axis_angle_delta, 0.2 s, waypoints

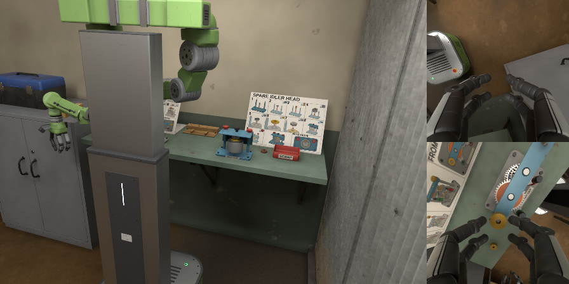R 393 272 140, 0 0 -100, -86 -51 0, 37, tips 18 -27 147, 18 26 147, -18 26 147, -18 -26 147. L 146 571 -12, 0 0 -100, 34 94 0, 24, tips 19 20 146, 18 -20 147, -18 -20 147, -18 19 147. Base. Camera -987 -561 626, 89 25 -37, 28 -96 4

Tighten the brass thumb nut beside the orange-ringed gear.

right position: -0.6 -0.6 0.0; rotation: 0.00 0.00 1.00 27.5; gripper: 3.7; thumb: 0.1 0.0 0.0; index: 0.0 0.0 0.0; middle: 0.0 0.0 0.0; ring: 0.0 0.0 0.0
left position: 0.0 0.0 0.0; rotation: 0.90 -0.42 0.05 0.1; gripper: 2.3; thumb: -0.1 0.0 0.0; index: 0.0 0.0 0.0; middle: 0.0 0.0 0.0; ring: 0.0 0.0 0.0
